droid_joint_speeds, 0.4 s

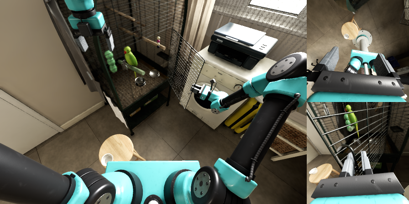R joints 28 45 122 -86 -72 2, 609 -288 887, 56 83 0, 83 -56 0, 20. L joints -25 9 98 -18 83 29, 486 212 1256, 0 0 -100, 0 -100 0, 94. Camera 43 -1 1492, 59 0 -81, -1 -100 0

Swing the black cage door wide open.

[0.16, -0.07, 0.10, -0.14, -0.04, -0.03, 0.79, 0.00, 0.00, 0.00, 0.00, 0.00, 0.00, 0.00]
